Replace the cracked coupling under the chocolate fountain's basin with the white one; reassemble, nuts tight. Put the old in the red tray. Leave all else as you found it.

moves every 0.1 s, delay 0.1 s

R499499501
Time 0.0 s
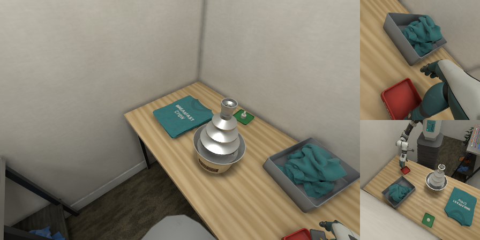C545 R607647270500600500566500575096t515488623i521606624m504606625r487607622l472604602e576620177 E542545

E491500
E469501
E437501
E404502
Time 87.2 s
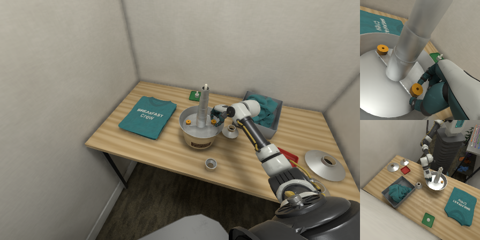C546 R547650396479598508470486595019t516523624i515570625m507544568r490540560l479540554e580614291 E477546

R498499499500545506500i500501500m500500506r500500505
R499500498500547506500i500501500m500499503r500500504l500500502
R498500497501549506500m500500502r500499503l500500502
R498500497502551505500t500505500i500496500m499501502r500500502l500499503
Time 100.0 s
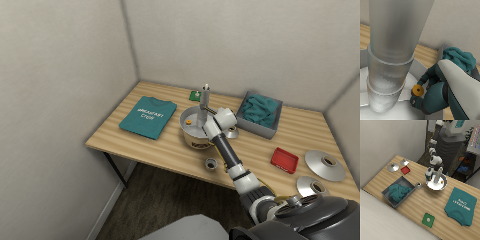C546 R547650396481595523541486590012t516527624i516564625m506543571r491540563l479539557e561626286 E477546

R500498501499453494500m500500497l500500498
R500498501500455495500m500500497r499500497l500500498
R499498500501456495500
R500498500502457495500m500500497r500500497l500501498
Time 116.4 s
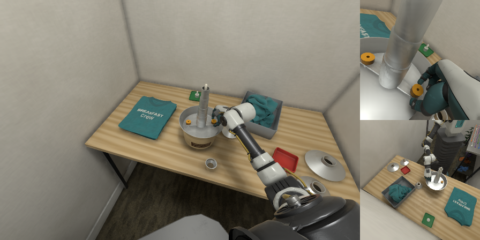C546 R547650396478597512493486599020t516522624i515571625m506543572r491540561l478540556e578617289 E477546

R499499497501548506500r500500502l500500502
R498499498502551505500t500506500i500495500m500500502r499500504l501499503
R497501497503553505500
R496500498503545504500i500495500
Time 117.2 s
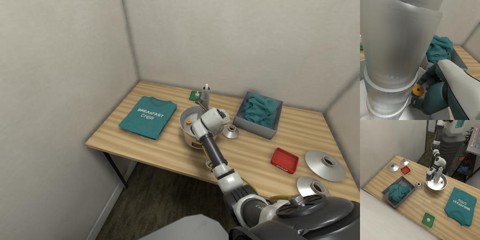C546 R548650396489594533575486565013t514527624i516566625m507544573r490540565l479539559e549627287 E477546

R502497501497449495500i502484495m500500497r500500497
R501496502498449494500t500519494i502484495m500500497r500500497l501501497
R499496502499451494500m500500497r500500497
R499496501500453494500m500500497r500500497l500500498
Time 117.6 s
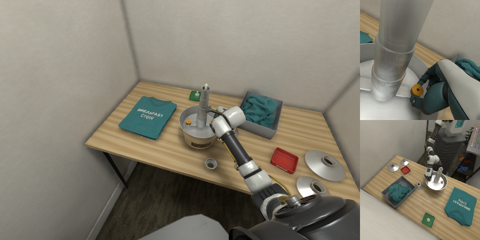C546 R547650396479596517515486598012t517528624i515564624m507544569r490540561l479539555e569623286 E477546

R499496501501455495500m500500497r500501497l500500498
R499495501502456495500
R499495500502456496500i503483495m500500497r500501498l500501498
R499495500503457496500
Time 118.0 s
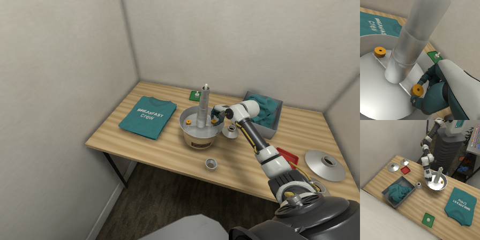C546 R547650396480598505455487588011t516528624i515565625m507544566r490541558l479540553e581613293 E477546

R499495500504457497500
R499494500503467498500t499517495i503482494m500501498r500501498l500501499
R498495499502482499500
hold
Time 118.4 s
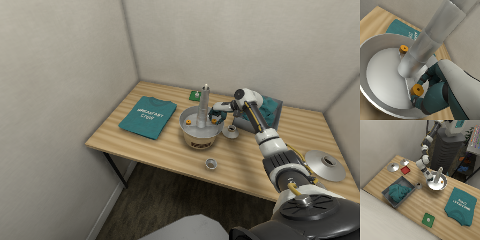C546 R547649396483599500418486556011t516528624i516565625m507544563r490542557l478541552e577606305 E477546

Rm500501500r499502499l500501499
hold
R500497499
R500495499
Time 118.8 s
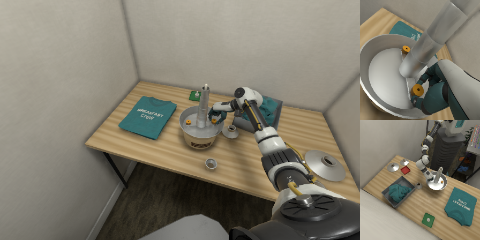C546 R547649396484599500417486554012t515528624i517565625m507545563r490543555l478542551e576605306 E477546

R500493499
R499490499500502500500
R500489499500505501500
R500490498499509501500
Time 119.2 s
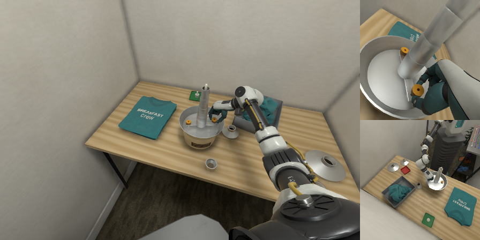C546 R547646396483599500419486556012t513528624i517565625m507545563r490543555l478542551e578605305 E477546

R501491498499513502500
R502492498499516502500
R503493498499517502500t503518495
R502494498499518502500
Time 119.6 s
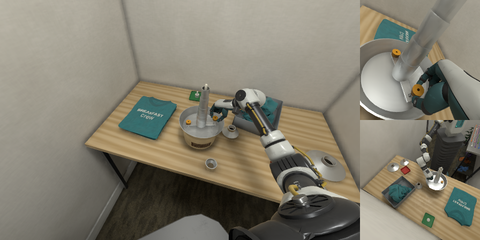C546 R548644396481598502430485570012t513528624i517565625m507545563r490543555l478542551e582605301 E477546

R501494498499519502500
R501494498499518502500
R502494499499518502500
R502494499499518502500
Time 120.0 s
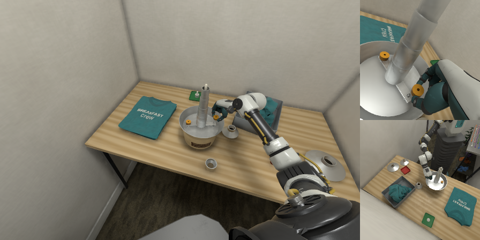C546 R549642396479598505450485585012t514528624i517565625m507545563r490543555l478542551e586607296 E477546

R501494498499518502500
R501493498499518502500
R502494499499518502500
R501494499499517502500t504518494
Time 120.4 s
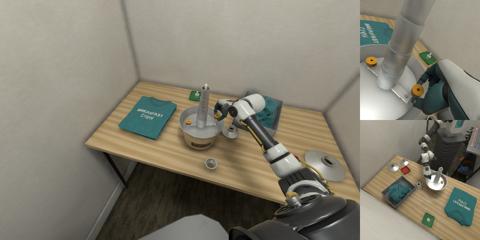C546 R550640396478597509474485595012t514528624i517565625m507545563r490543555l478542551e586609292 E477546

R501495499499516501500
R500496499499512501500
R500497499499508501500
hold
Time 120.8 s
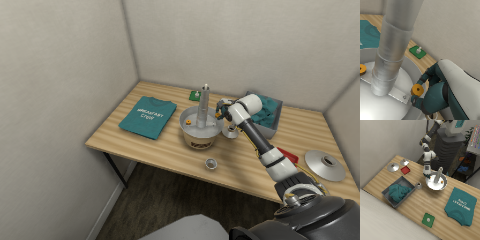C546 R550638396478597512495486599012t516528624i517565625m507545563r490543555l478542551e584612290 E477546

hold
R500497499
R504493498500502500500
R510488498500505500500
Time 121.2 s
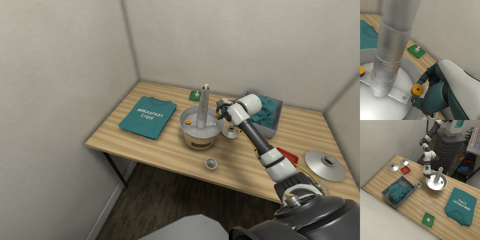C546 R551638396478597513496486599012t516528624i517565625m507545563r490543555l478542551e584613290 E477546

R520485497500510500500
R528484496500514501500
R534490496500516501500
R536499497499518501500
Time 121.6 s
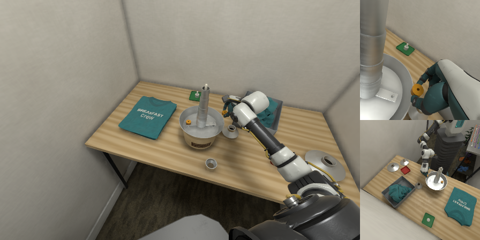C546 R562633395479596516514486598012t516528624i517565625m507545563r490543555l478542551e594605288 E477546

R537508497499518501500
R536514498500518501500
R534523498500516500500
R530531498500514500500
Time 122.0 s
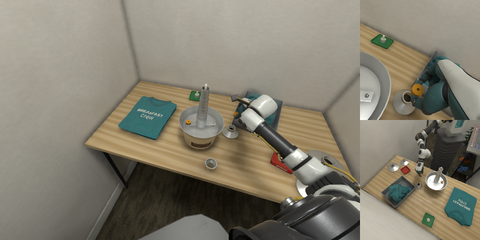C546 R577639395482596520537487592012t516528624i517565625m507545563r490543555l478542551e599602284 E477546

R528540498500512500500
R526544498500511500500
R526546498500511500500
R524545499500510500500
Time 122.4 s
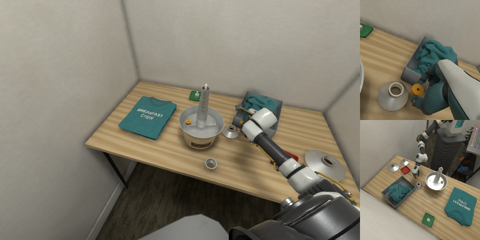C546 R588656395485596523552488585012t516528624i517565625m507545563r490543555l478542551e593609282 E477546

R521544499500509500500
R516540498501507500500
R510535498501505500500t501518495
R504530499
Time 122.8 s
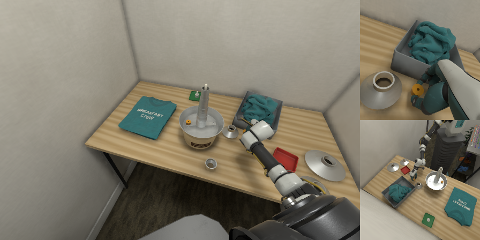C546 R596673394487596524560488579012t516528624i517565625m507545563r490543555l478542551e585616283 E477546

R500523500
R499517499
R499510499
R499505499t501514496i501487496
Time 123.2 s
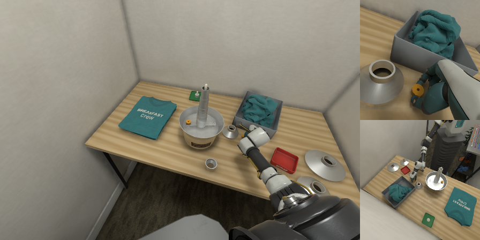C546 R596681394487596524560488579012t515528624i517565625m507545563r490543555l478542551e580618284 E477546

Rt500505499i500495499
R500499499t500499500i500501500
Rt500497500i501503500
Rt500494500i501504500
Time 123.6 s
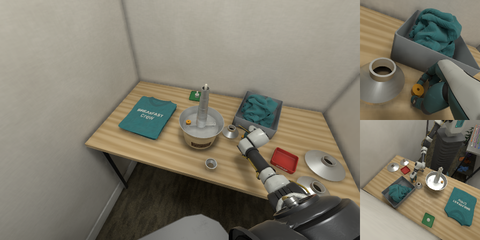C546 R596682395487596525560488579014t516527624i516568625m507545563r490543555l478542551e579618285 E477546

Rt500492500i500506500m500499505r500498504l501498503
Rt499491500i499506500m500498507r500499503l500499503
Rt499491501i499503500m500498507r500498507l501498506
Rm499500506r500499503l500499503
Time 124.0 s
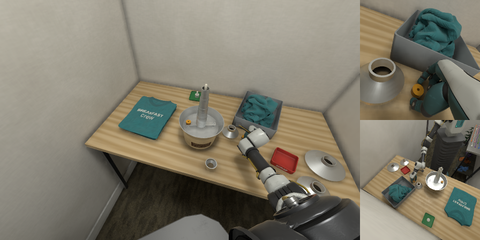C546 R596682395487596525560488579022t516522624i516574625m507543569r490542559l478541554e579618285 E477546

Rt499494501i499499500m499500505r501497504l501498504
Rr500498503l501499503
Rr500500504
hold
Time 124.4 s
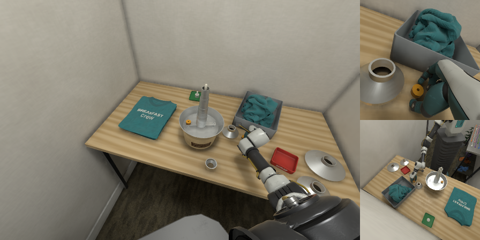C546 R596682395487596524560488579024t515520624i515573625m506543574r490539564l479539558e579618285 E477546

Rl500500501
R499496499
R499490499
R497478500t499498501
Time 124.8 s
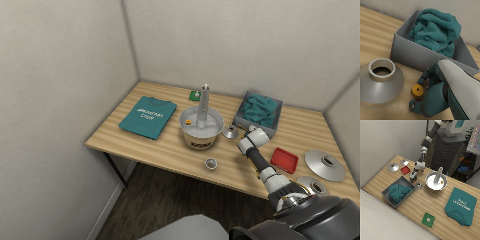C546 R596681394487596524561488579027t515516624i515573625m506543574r490540566l479539559e580618285 E477546

R495465502500499500500t500503500
R488456506499496499500t500504500
R480452510498494498500
R472452514497492498500
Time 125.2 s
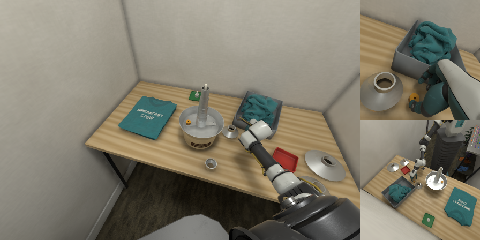C546 R593668396487596523558488581025t515519625i515573625m506543574r490540566l479539559e585615284 E477546

R468452517496491498500
R466453518496490497500
R465452518497489497500
R465452517497489497500
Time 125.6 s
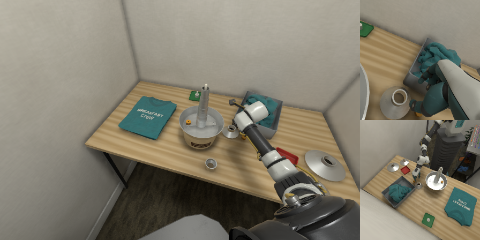C546 R581649402489598517547490588024t515520625i515573625m506543574r490540566l479539559e584612290 E477546

R466452517497490497500
R465453517496490497500
R465453517496490498500
R466453517497490498500
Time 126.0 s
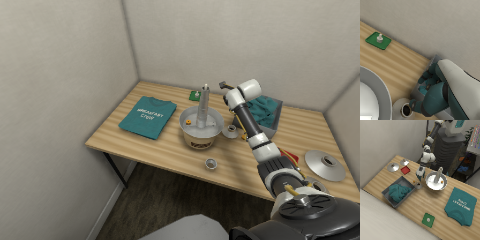C546 R565628410490599510532493595024t515520625i515573625m506543574r490540566l479539559e570609306 E477546

R466453517497490497500
R466452517497490497500
R466452517497490497500
R464455516497491496500
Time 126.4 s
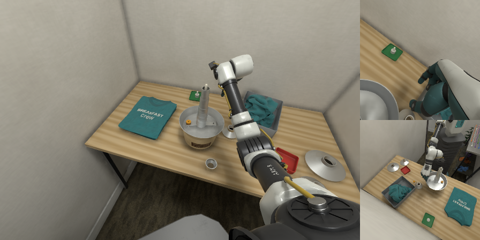C546 R552610417493600504518497598024t515520625i515573625m506543574r490540566l479539559e555599320 E477546

R460458515498493495500
R455467513499497493500
R450476511500501490500
R444483509501504488500
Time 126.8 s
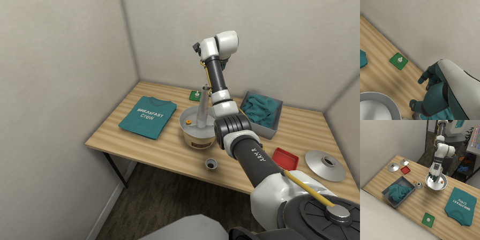C546 R538598423501600502512498599024t515520625i515573625m506543574r490540566l479539559e540590327 E477546

R441487507503506487500
R446495502503506487500
R456505496503504488500
R471518486502501490500
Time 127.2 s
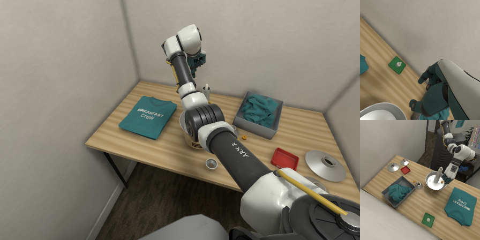C546 R517595425518598503518493598024t515520625i515573625m506543574r490540566l479539559e519580328 E477546

R487532476502497492500
R497543469501495494500
R501547466501494495500
R500547465501494495500
